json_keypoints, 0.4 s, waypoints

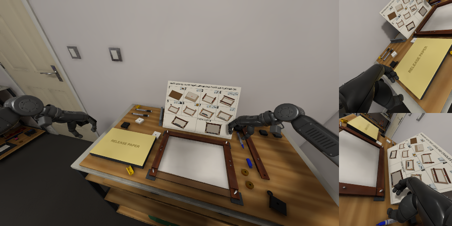R 548 -356 91, 5 4 -100, 67 74 6, 44, tips 15 17 124, 23 76 125, 7 76 125, -10 40 66, -21 39 60. L 522 397 136, 0 0 -100, -79 61 0, 40, tips 15 -19 124, 24 -74 126, 7 -74 126, -10 -40 66, -21 -39 60. Base. Head 0 30. Camera 136 0 530, 81 0 -59, 0 -100 0
{"right": {"points": [541.7, -360.4, 210.8, 526.6, -379.5, 89.0, 569.4, -332.2, 93.1], "thumb": [15.2, 17.2, 124.2], "index": [23.4, 76.1, 125.0], "middle": [6.6, 76.1, 125.3], "ring": [-9.8, 40.4, 66.0], "little": [-21.1, 38.8, 59.7]}, "left": {"points": [521.9, 397.3, 255.6, 498.0, 415.5, 135.6, 545.4, 378.7, 135.6], "thumb": [14.8, -19.4, 124.3], "index": [23.7, -74.3, 125.5], "middle": [6.6, -74.5, 125.6], "ring": [-9.7, -40.2, 66.1], "little": [-21.0, -39.1, 59.6]}, "base": [0.0, 0.0, 0.000], "head": [-0.002, 0.523]}

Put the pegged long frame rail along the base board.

{"right": {"points": [532.6, -447.8, 200.2, 526.1, -469.2, 78.0, 545.1, -408.0, 83.2], "thumb": [15.2, 17.0, 124.2], "middle": [6.6, 76.7, 124.6], "ring": [-9.8, 40.5, 66.0], "little": [-20.9, 38.8, 59.8]}, "left": {"points": [521.6, 397.2, 255.7, 498.0, 415.4, 135.7, 545.0, 378.8, 135.7], "thumb": [14.6, -19.2, 124.3], "index": [23.6, -73.8, 125.5], "middle": [6.6, -74.7, 125.6], "ring": [-9.8, -40.2, 65.8], "little": [-20.8, -39.1, 59.7]}, "head": [-0.003, 0.522]}
